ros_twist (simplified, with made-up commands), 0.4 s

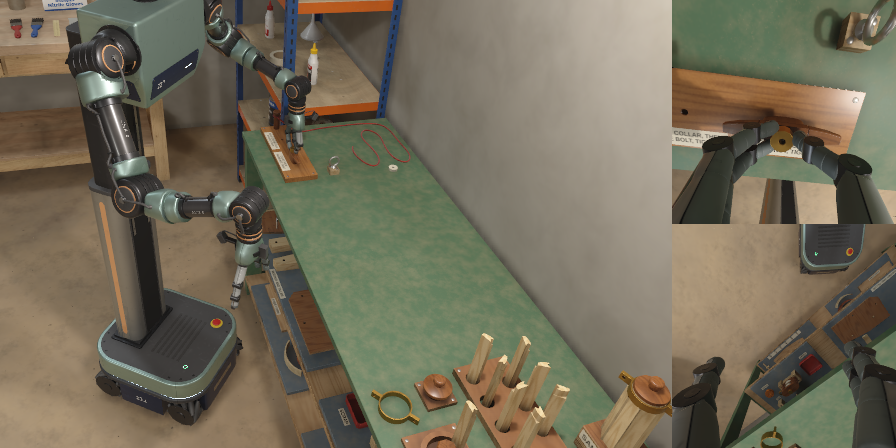R 530 -364 189, 0 0 -100, 0 100 0, 126, tips 0 -75 146, 12 74 147, -12 74 147. L 315 432 74, 0 0 -100, 69 -72 0, 15, tips 0 17 145, 12 -14 146, -12 -18 146. Base. Camera 1008 -1326 1246, -22 75 -62, 93 34 9

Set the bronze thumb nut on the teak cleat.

right_twist: {linear: {x: 0.000, y: 0.000, z: 0.000}, angular: {x: 0.00, y: 0.00, z: 0.00}}
right_gripper: {position: 0.126}
right_thumb: {thumb_x: 0.000, thumb_y: 0.000, thumb_z: 0.000}
right_index: {index_x: 0.000, index_y: 0.000, index_z: 0.000}
right_middle: {middle_x: 0.000, middle_y: 0.000, middle_z: 0.000}
left_twist: {linear: {x: -0.005, y: -0.010, z: -0.001}, angular: {x: 0.01, y: 0.01, z: -2.11}}
left_gripper: {position: 0.000}
left_thumb: {thumb_x: 0.000, thumb_y: 0.001, thumb_z: 0.000}
left_index: {index_x: 0.000, index_y: 0.003, index_z: -0.002}
left_middle: {middle_x: 0.000, middle_y: 0.002, middle_z: -0.002}
cmd_vel: {linear: {x: 0.000, y: 0.000}, angular: {z: 0.000}}
